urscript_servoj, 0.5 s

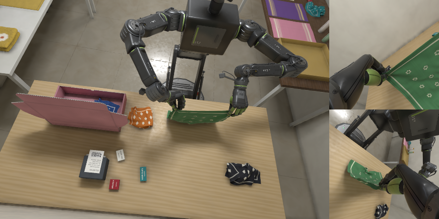R joints 114 35 -123 75 -24 77 35, 516 -140 249, 33 42 -84, -89 43 -14, 0, tips 13 41 126, 22 49 125, 4 50 126, -12 47 122, -28 49 109. L joints 92 49 -91 127 34 -80 84, 511 147 247, 35 0 -94, -94 0 -35, 0, tips 15 -46 123, 22 -54 127, 4 -49 125, -13 -47 121, -28 -49 110. Torso joints 428. Base. Camera 931 -247 1082, -43 5 -90, -9 99 10
servoj([1.9980, 0.6133, -2.1517, 1.3026, -0.4196, 1.3430, 0.6048]) # right
rq_move(255) # right
set_thumb([0.013, 0.041, 0.126]) # right
set_index([0.022, 0.049, 0.125]) # right
set_middle([0.004, 0.050, 0.126]) # right
set_ring([-0.012, 0.047, 0.122]) # right
set_little([-0.028, 0.049, 0.109]) # right
servoj([1.6058, 0.8504, -1.5814, 2.2228, 0.5996, -1.4036, 1.4620]) # left
rq_move(255) # left
set_thumb([0.015, -0.046, 0.123]) # left
set_index([0.022, -0.054, 0.127]) # left
set_middle([0.004, -0.049, 0.125]) # left
set_ring([-0.013, -0.047, 0.121]) # left
set_little([-0.028, -0.049, 0.110]) # left
set_torso([0.428])
set_base([0.000, 0.000, 0.0000])

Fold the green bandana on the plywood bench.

servoj([1.9119, 0.5441, -2.1702, 1.1657, -0.4345, 1.2968, 0.4874]) # right
set_thumb([0.017, 0.064, 0.117]) # right
set_index([0.020, 0.038, 0.121]) # right
set_middle([0.005, 0.042, 0.123]) # right
set_ring([-0.012, 0.048, 0.122]) # right
servoj([1.5241, 0.8148, -1.6551, 2.1052, 0.3984, -1.2893, 1.5151]) # left
set_thumb([0.017, -0.060, 0.117]) # left
set_index([0.020, -0.040, 0.122]) # left
set_middle([0.005, -0.046, 0.122]) # left
set_little([-0.027, -0.049, 0.110]) # left
